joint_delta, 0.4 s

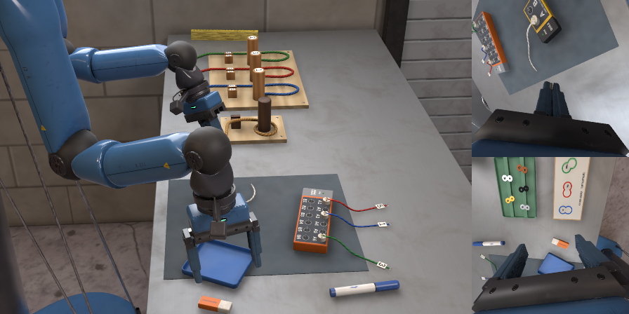R joints 46 7 110 0 -108 -138, 366 -512 996, 10 -10 -99, -99 -4 -10, 94. L joints -28 -2 104 9 -77 66, 454 -22 937, 31 -34 -89, -55 70 -46, 6. Torso joints 801. Base. Camera 190 -1369 1769, 19 82 -54, 97 -23 -1

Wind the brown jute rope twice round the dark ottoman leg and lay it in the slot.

L532629315521607717494 B500500500
